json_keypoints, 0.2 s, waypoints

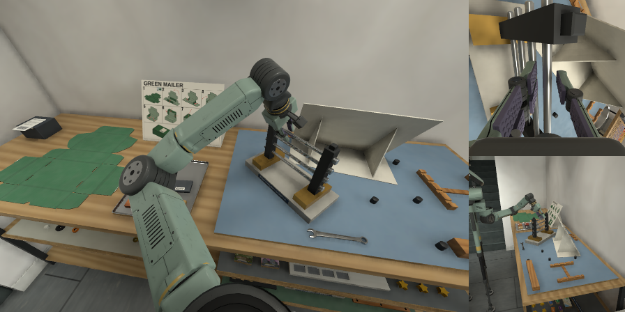R 755 -157 228, 42 -39 -82, 49 -66 57, 26. Base. Camera 240 3 560, 75 3 -66, 3 -100 0
{"arm": {"points": [705.1, -109.9, 325.9, 744.4, -141.9, 214.8, 766.5, -172.2, 240.8]}, "base": [0.0, 0.0, 0.000]}

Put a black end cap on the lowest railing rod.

{"arm": {"points": [700.4, -105.7, 335.5, 739.7, -137.6, 224.3, 761.9, -167.9, 250.2]}}
